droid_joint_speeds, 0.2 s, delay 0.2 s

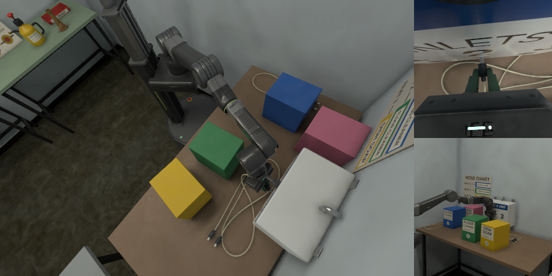R joints 49 81 10 7 69 -21, 586 -675 115, 31 -19 -93, -50 -87 1, 16. Torso joints 488. Base. Camera 508 -836 946, -21 39 -90, 97 15 -17

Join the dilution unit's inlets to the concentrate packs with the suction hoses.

[-0.11, -0.13, 0.43, -0.53, -0.43, 0.21, 1.00, 0.000, 0.000, 0.000, 0.00]
